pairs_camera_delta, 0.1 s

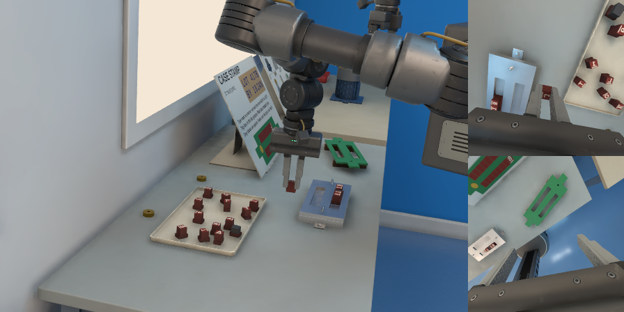R 413 -288 1710, -7 95 31, 60 -21 77, 110. L 132 61 1385, -7 95 31, -98 -13 17, 15. Camera 561, 7 -95 -31

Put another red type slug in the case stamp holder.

R: position x=+0 y=+0 z=+0 | L: position x=+71 y=+4 z=+19 rotation rx=-0.3 ry=+2.0 rz=+0.1 grip=-5
